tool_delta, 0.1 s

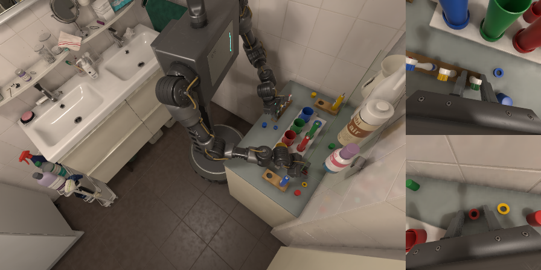R 358 1078 314, 67 73 -17, -25 0 -97, 44. L 271 1067 654, 37 90 -25, -57 0 -82, 29. Base. Camera 1093, -14 88 46, 99 16 0

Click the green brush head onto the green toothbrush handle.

R500500500 L500500500500500500471 B500500500
